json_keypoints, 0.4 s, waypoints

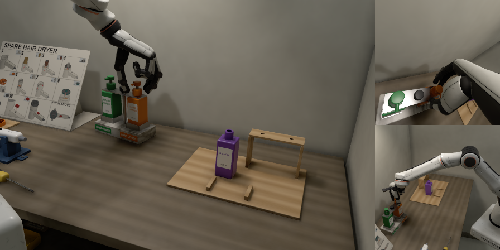R 710 316 1002, 0 0 -100, 91 -42 0, 46, tips 22 33 176, 34 100 178, 9 100 178, -14 57 93, -30 54 82. Base. Camera 61 -552 1306, 67 65 -37, 71 -71 4
{"arm": {"points": [710.8, 315.5, 1121.9, 680.4, 329.6, 1002.1, 740.6, 302.0, 1001.8], "thumb": [21.6, 32.5, 176.3], "index": [34.0, 99.9, 177.8], "middle": [8.8, 100.1, 178.2], "ring": [-13.8, 56.9, 92.6], "little": [-29.9, 54.3, 82.2]}, "base": [0.0, 0.0, 0.000]}

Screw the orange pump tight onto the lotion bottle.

{"arm": {"points": [710.7, 315.7, 1142.7, 679.9, 329.3, 1022.8, 740.7, 302.6, 1022.5], "thumb": [21.7, 32.4, 176.3], "index": [34.1, 100.1, 177.8], "middle": [8.7, 100.2, 178.1], "ring": [-13.9, 56.9, 92.7], "little": [-30.0, 55.4, 84.3]}, "base": [0.0, 0.2, 0.000]}
